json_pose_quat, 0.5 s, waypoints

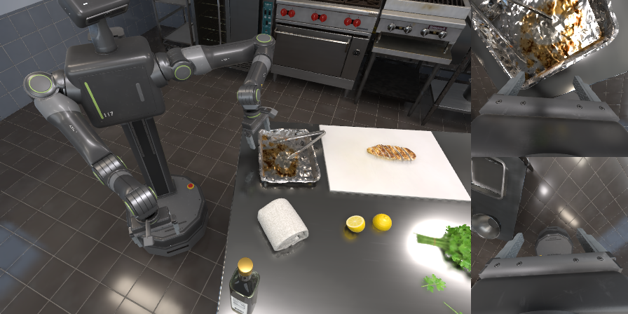R 600 9 31, 0 0 -100, 0 -100 0, 110. L 348 477 95, 8 23 -97, 53 -83 -16, 100. Camera 1060 115 834, -64 23 -73, 35 94 -1
{"right": {"position": [0.600, 0.009, 0.031], "rotation": [0.001, 1.000, 0.000, 0.000], "gripper": 0.110}, "left": {"position": [0.348, 0.477, 0.095], "rotation": [0.102, -0.954, -0.271, -0.071], "gripper": 0.100}}

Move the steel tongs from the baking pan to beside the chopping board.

{"right": {"position": [0.600, 0.008, 0.031], "rotation": [0.000, 1.000, 0.000, 0.000]}, "left": {"position": [0.374, 0.559, 0.112], "rotation": [0.174, -0.831, -0.507, -0.150]}}
